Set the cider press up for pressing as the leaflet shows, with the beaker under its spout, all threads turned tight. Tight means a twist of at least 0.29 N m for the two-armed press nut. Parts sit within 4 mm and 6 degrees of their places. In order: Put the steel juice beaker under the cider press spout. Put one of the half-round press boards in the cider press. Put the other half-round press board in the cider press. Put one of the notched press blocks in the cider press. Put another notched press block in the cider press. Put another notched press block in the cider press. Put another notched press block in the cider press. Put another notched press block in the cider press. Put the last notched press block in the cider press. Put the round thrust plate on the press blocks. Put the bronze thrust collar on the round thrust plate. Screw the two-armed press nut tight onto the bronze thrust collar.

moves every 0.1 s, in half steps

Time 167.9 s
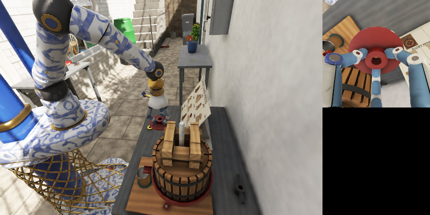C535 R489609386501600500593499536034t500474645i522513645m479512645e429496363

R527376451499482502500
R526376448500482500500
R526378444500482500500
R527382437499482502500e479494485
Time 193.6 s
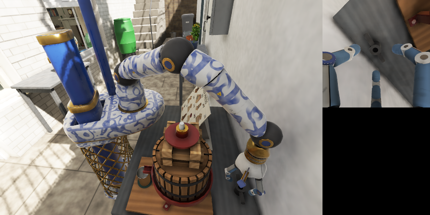C535 R564639321501600501472500596068t500458647i536521647m464521647e506527354

R469520460
R479542471
R495558493
R512564513
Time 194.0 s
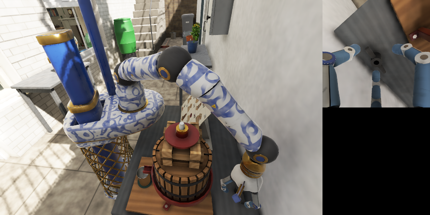C535 R559646315501600501472499596068t500458647i536521647m464521647e505533350

R529556537
R540546554
R540528554
R532514543
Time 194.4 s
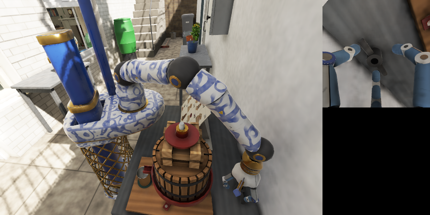C535 R566656324501600501472499596068t500458647i536521647m464521647e512540354

R517504524
hold
hold
R500498500
R502500501
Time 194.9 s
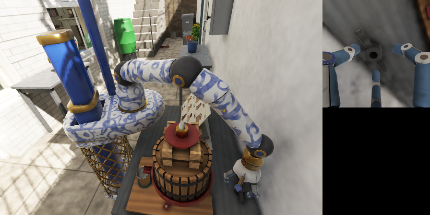C535 R569657327501600501472500596068t500458647i536521647m464521647e513540355

R506514501
R513530502
R511538501
R507538499
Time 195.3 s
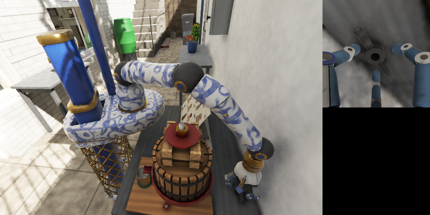C535 R571662328501600501472499596068t500458647i536521647m464521647e515545356

R503536499
R500534500
R500520500
hold
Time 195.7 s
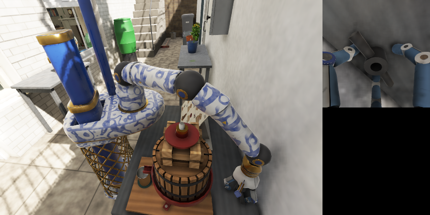C535 R571669327501600501472499596068t500458647i536521647m464521647e516551356

R500500500
Rt500503500i498499500m502499500
Rt500508500i493496500m507496500
Rt500512500i490494500m510494500
Rt500512500i489494500m511494500
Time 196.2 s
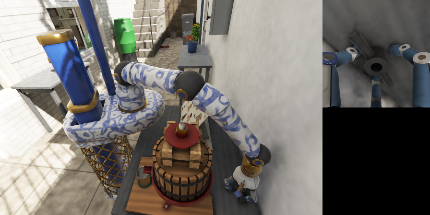C535 R571669327501600501472500596056t500465647i531518647m469518647e516551356

Rt500512500i489494500m511494500
Rt500502499i497499499m503499499
Rt500508497i490494496m510494496
Rt500513494i483490491m516491492
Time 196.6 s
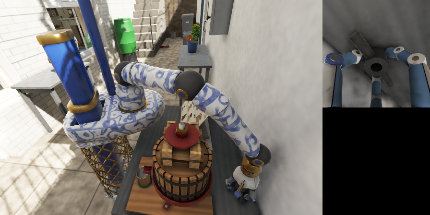C535 R571669327501600501472500596038t500473646i524514646m478513646e516551356

Rt500515494i482489491m517490492
Rt500515494i481488491m517490492
Rt500512496i485490494m512492495
hold
Rm512492494
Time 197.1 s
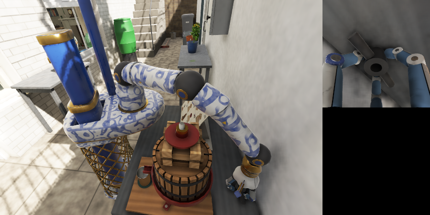C535 R571669327501600501472500596033t500475646i522513646m480512645e516551356

R500496500i485490493
R497476501
R496450500t500513495i484490492m514492493
R491424500t500515493i482488490m516490491
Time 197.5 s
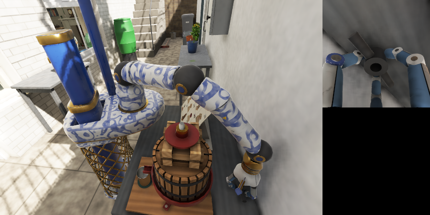C535 R570662328501600501472500596033t500475646i522513646m480512645e515547356

R486406502t500517493i480487489m518489490
R477388502500502500500t500518492i479486488m519488489
R467378504
R460372504500504500500
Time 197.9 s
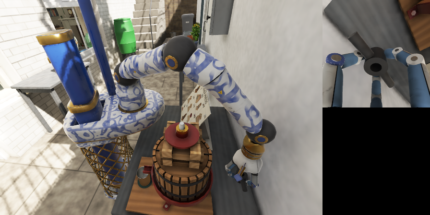C535 R565639328502600500473500596032t500475646i521513646m481511645e509527357

R455372504
R453372504501504503500
R453372505
R452372507501504503500
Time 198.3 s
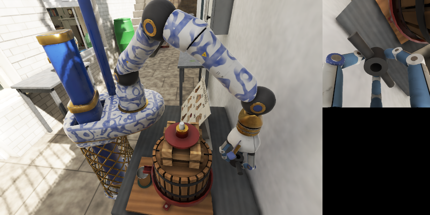C535 R555612329502600500475501597032t500475646i521513646m481511645e496506362

R450372506501504503500
R449372508502504501500
R449374508502504501500
R445376508501504503500
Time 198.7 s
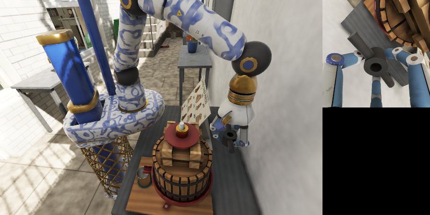C535 R544585330502600500478501598032t500475646i521513646m481511645e483491372

R439380510501504503500
R428386511502504501500
R417396510502504501500
R411422509
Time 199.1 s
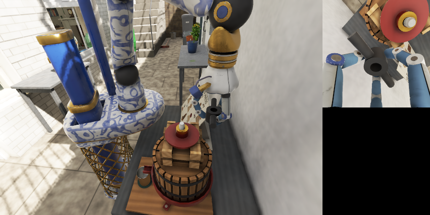C535 R528563333502600500481501598032t500475646i521513646m481511645e470481385

R408452510501502503500
R413488508501502503500
R425514507
R447530503
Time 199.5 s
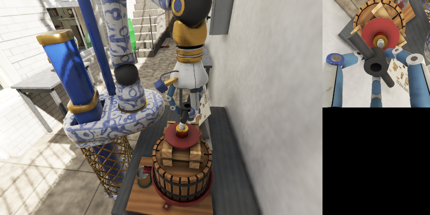C535 R511562334501600500482500598032t500475646i521513646m481511645e462477396

R470534501
R487522500
Ri479485488m518487490
hold
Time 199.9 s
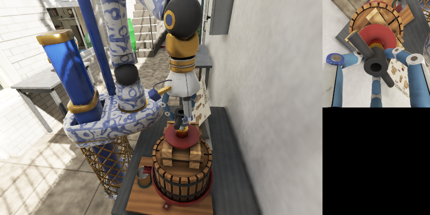C535 R508566334501600500482500598032t500475646i522512646m481511645e461477396

hold
R502498501
R503502504498500499500
R503504504
R503506504497500501500
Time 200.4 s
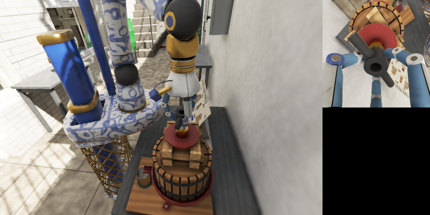C535 R509567335501600499482501598032t500475646i522512646m481511645e461477397

R502508501
R500510500
R500508500
R500508500
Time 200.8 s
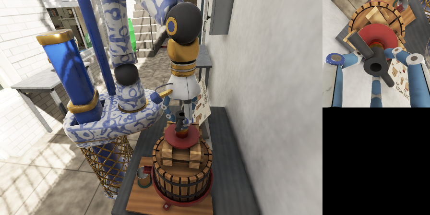C535 R509569335501600498482502598032t500475646i522512646m481511645e461477396

R502508501
R500498500
hold
hold
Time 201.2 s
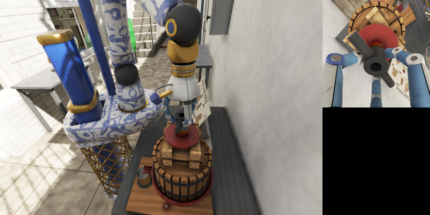C535 R509570335501600498482502598032t500475646i522512646m481511645e461477396

Ri479486488m516487490
R502498501
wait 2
R502498501500512500500
R502498501500526500500
R502498501500544500500
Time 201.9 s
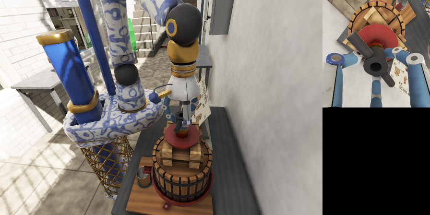C535 R509570335501600499491501600032t500475646i522512646m481511645e461477396

R500500500500558500500t500516493i482488490m514489492
R500500500500566500500t500507498i492495497m506495498
R500498500500568500500t500499500i500501500m499500500
R500498500500568500500t500499500i501501500m499501500
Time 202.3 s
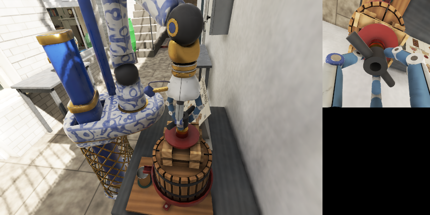C535 R509570335500600499536501593034t500473647i523512646m481511645e462477396

R500498500501568498500t500501500i499500500m501500500
R499498502501568498500t500501500i500500499m500500499
R499498502500568500500t500500499i501500500m499500500
R499498502500568500500t500493499i507504500m492504500
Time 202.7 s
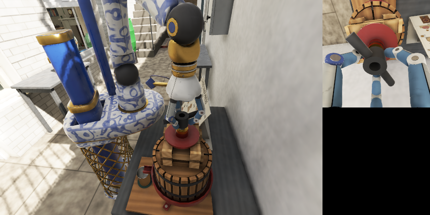C535 R509569335500600500577500564036t500472647i523512646m479512645e462477396

R499498502500568500500t500498499i502501501m495502501
R499496502501568498500t500492500i505504501m492504501
R500496500501568498500i502502500m496502501
R502498501500566500500t500489500i507505500m492505501
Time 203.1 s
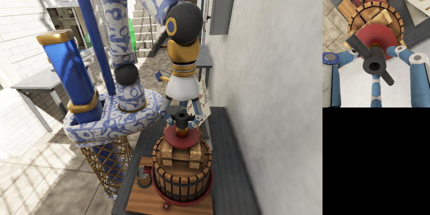C535 R509569335501600500598499519050t500465646i528516647m472516646e462477396

R502498501500566500500t500494500i503502500m497502501
R503498499500568500500t500490499i507504500m493504500
R503498499500568500500t500494500i503502500m497502500
R504500497500568500500t500489500i508505500m492505500
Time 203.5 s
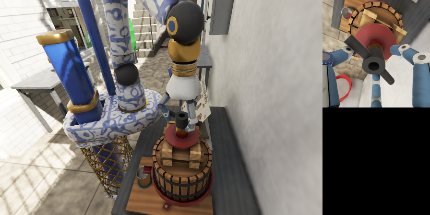C535 R510569335501600501595500470066t500454646i534519647m466519647e463477396

R502500496498568499500t500494500i504503500m496502500
R502500496498568499500t500490499i508505500m492505500
R502500496500566500500t500495500i504502500m496502500
R500500496500566500500t500491500i508504500m492505500
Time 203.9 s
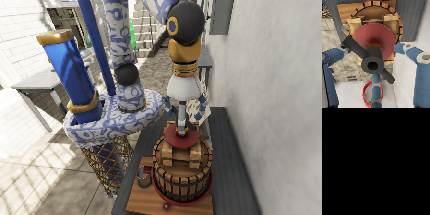C535 R510569334501600500569499428083t500445646i540524647m460523647e464477395

R498500495500568500500t500496500i504502500m496502500
R498500495500568500500t500493500i507504500m493504500
R498500495500568500500t500497500i504502500m496502500
R496500494500568500500t500494500i506504500m494504500
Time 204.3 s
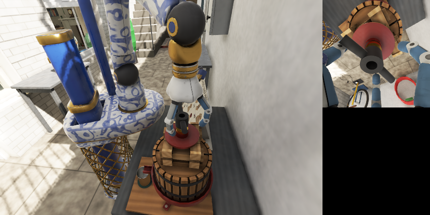C535 R510569332501600500526500403097t500438646i547527647m453527647e464477395

R495500493500568500500t500498500i503502500m497502500
R495500493500566500500t500495500i506503500m494503500
R492500494500566500500t500499500i502501500m498501500
R490500497500568500500t500496500i506503500m494503500
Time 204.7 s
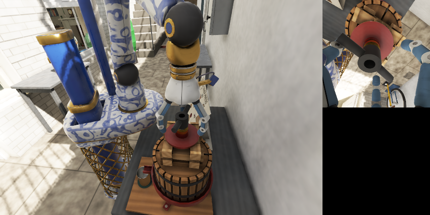C535 R508569331501600501477501403108t500433646i552530647m448530647e465478395

R489500499500568500500t500501501i502501500m498501500
R488498501500568500500t500496500i506504500m494504500
R487500503499568502500t500500501i501501499m499501499
R487500504499566502500t500495499i506504499m494503499
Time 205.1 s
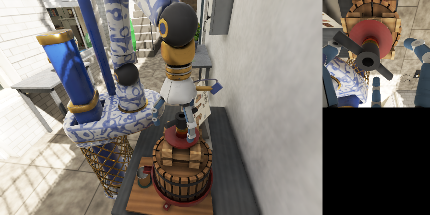C535 R506569331501600500433501426117t500430646i556532647m444532647e464477396

R488500505500566500500t500499500i502501500m498501500
R487500507500568500500t500494499i506504500m494504500
R489500508500568500500t500498500i501500500m499500500
R488500496500560500500t500494499i504502500m496503500
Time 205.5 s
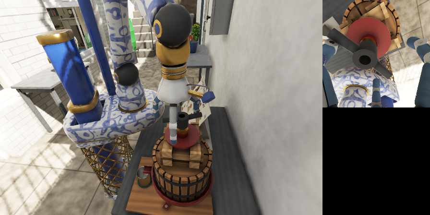C535 R503569333501600500405501467127t500425646i560535647m440535647e462477398

R487500480500550500500t500497500i501500500m499500500
R473500460500538500500t500494500i506503500m494503500
R454500450500528500500t500499501i501501500m499501500
R419502462500516500500t500498501i505503500m495503500
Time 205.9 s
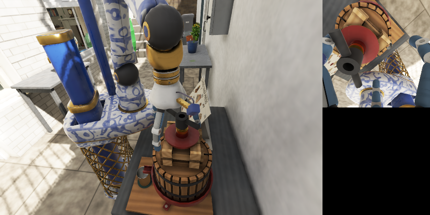C535 R497569326501600500400501497137t500419645i564537647m436537647e463477395

R390502487500506500500t500502502i501501500m499501500
R395502539t500500501i506504500m494503500
R427502589t500502502i505503500m495503500
R486502609t500502502e452494592
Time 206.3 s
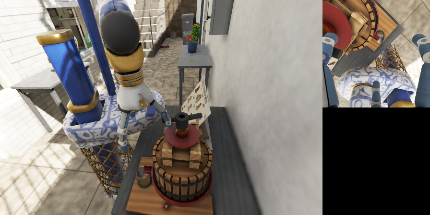C535 R477570332502600500400502500142t500418646i569540646m431540647e454475405

R544502605t500504502e471500571
R589502560
R613500507
R598500446t500499499
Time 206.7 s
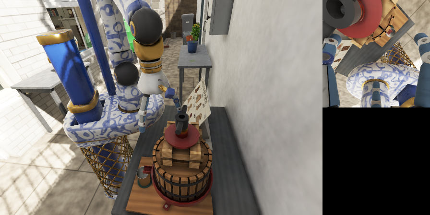C535 R492570345501600500400501500142t500423648i571541646m429541647e453475410

R564500404t500497499
R501500391
R445502401t500497499
R402502451
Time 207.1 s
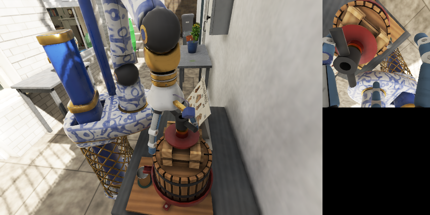C535 R495570325501600501400501499142t500419647i571541646m429541647e462478394

R385502507
R410500564
R453502604
R515502608
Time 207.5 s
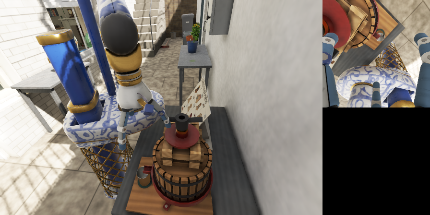C535 R477571335502600500400502500142t500418647i571541646m429541647e453475407

R569502590
R603502536
R611500479502500501500
R582500425t500498499
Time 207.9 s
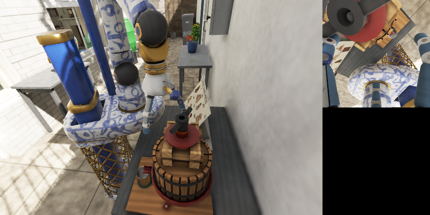C535 R495571344500600500400500500142t500420647i571541646m429541647e455475408

R537500391
R472500394
R421502420
R393502478
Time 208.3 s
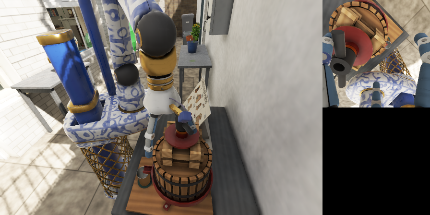C535 R492571324501600501400501499142t500417646i571541646m429541647e462478393

R390502532
R429502583t500502501
R479502613t500503501
R540502603t500503501e477496573
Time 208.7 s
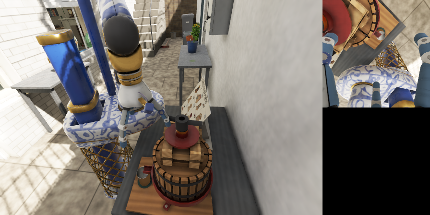C535 R477572338501600499400501500142t500418647i571541646m429541647e452475409

R586500570t500502501
R607500509
R606500453
R564502409
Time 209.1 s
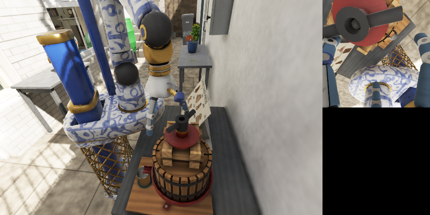C535 R497572342500600500400500500142t500422648i571541646m429541647e457475405

R509502388t500498499
R453500407
R419500444
R422500481
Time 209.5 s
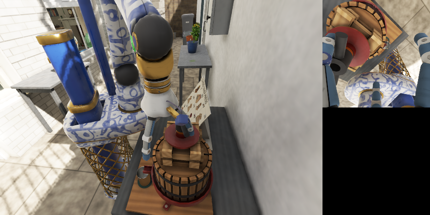C535 R491572324501600501400501499142t500419647i571541646m429541647e461477393

R443500503
R470500507
hold
Rt500504502
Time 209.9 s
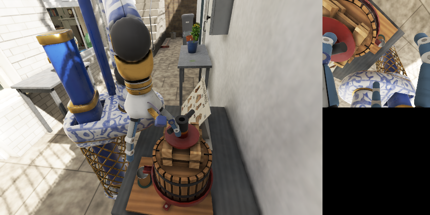C535 R483572324501600500400501500142t500416645i571541646m429541647e458477395

Rt500505502
Rt500506503
R495500502
R489500504t500507503
R488500505
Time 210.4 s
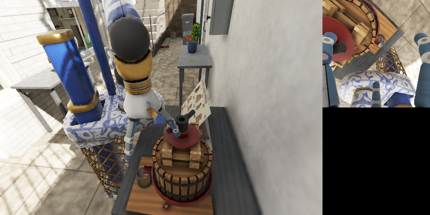C535 R482572324501600500400501500142t500416646i571541646m429541647e458477396

R489500508
R488500510
R488500510t500508503
R487500512
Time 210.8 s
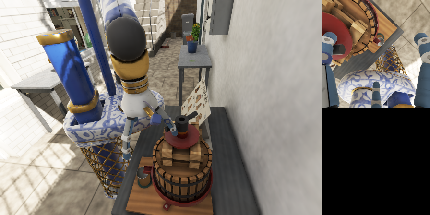C535 R481572325501600500400501501142t500416646i571541646m429541647e457476397

R487500512
R487500513t500509503
R488502514
R489500517
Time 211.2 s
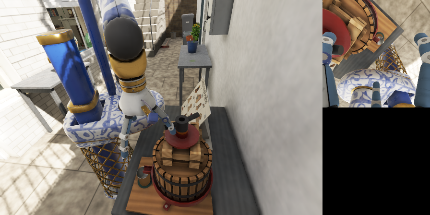C535 R479572327501600500400501502142t500415645i571541646m429541647e457476399

R489500517t500511504
R488500519
R490500520t500512505
R489500521t500513505
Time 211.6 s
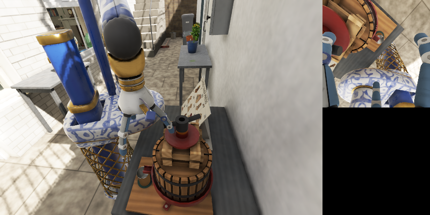C535 R478572328501600500400501503142t500414645i571541646m429541647e456476401

R488500523t500514505
R490500524t500515505
R491500527t500516506
R490500529t500517506
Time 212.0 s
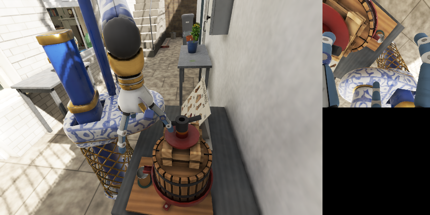C535 R478572330501600499400501505142t500414645i571541646m429541647e455475403

R490500529
R491500531t500518506
R492500534t500519506
R497498505500500500500
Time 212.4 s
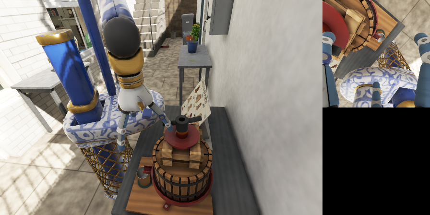C535 R477572331501600499400501508142t500414645i571541646m429541647e454475404

Rt500520506
Rt500515504
R499500506t500508502
Rt500505502
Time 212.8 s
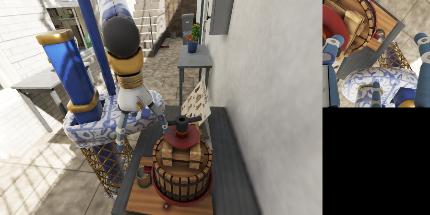C535 R477572331501600499401501510142t500427649i571541646m429541647e455475404

Rt500503501
R498500508t500502501
R500500500t500502500
R500500487t500501500
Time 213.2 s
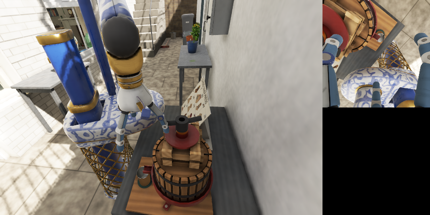C535 R477572330501600499400501509142t500425649i571541646m429541647e455475403

R502498474t500499500
R504494466t500495499
R504482470t500493498
R503466481
